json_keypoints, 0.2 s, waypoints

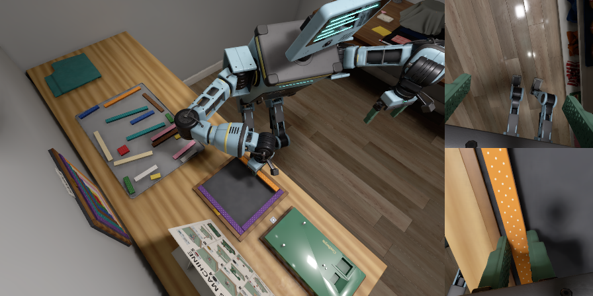R 459 -269 45, 0 1 -100, 45 -89 -1, 21. L 478 182 295, 0 0 -100, 0 -100 0, 110. Base. Camera 849 -564 948, -51 17 -85, 28 96 3
{"right": {"points": [458.9, -270.1, 165.3, 449.9, -250.9, 45.5, 468.4, -287.2, 45.2]}, "left": {"points": [478.3, 182.3, 415.1, 478.4, 117.3, 295.1, 478.3, 247.3, 295.1]}, "base": [0.0, 0.0, 0.000]}

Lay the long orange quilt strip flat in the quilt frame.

{"right": {"points": [461.1, -270.8, 156.3, 451.6, -255.3, 36.6, 466.5, -284.6, 36.1]}, "left": {"points": [478.4, 182.4, 415.0, 478.4, 117.4, 295.0, 478.3, 247.4, 295.0]}}
